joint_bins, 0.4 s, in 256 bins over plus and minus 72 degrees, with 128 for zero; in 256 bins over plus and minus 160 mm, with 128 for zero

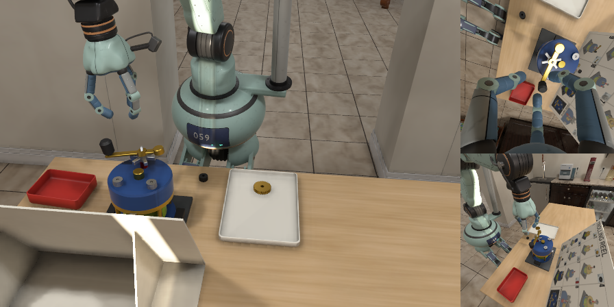R joints 8 16 72 9 83 -7, 504 -38 249, -3 13 -99, 100 -5 -3, 44, tips 0 -30 146, 26 15 147, -26 15 146. Torso joints 158. Base. Camera 1197 334 661, -80 -18 -57, -22 98 0

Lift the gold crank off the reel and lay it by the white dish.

134 140 116 131 129 152 79 128 128 128 128 128 128 128 128 128 128 128 128 128
